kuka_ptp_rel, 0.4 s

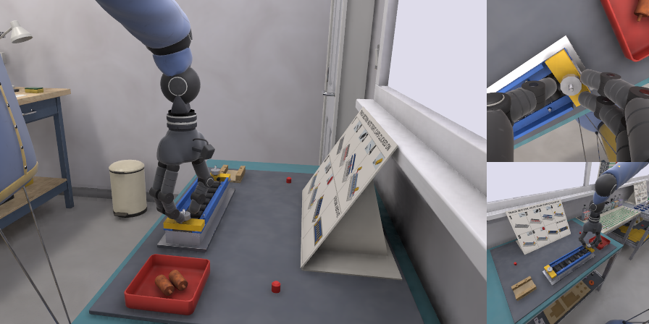R joints 122 37 -123 128 -66 13 -45, 604 -174 96, 0 0 -100, -75 -66 0, 28, tips 0 -26 177, 15 25 178, -15 25 178. Torso joints 581. Base. Camera 665 -941 442, 8 95 -30, 100 -8 1

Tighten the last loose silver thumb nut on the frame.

PTP_REL {A1 1.50, A2 -0.86, A3 -2.11, A4 0.23, A5 1.92, A6 0.33, A7 -40.04}
GRIP(28.2)
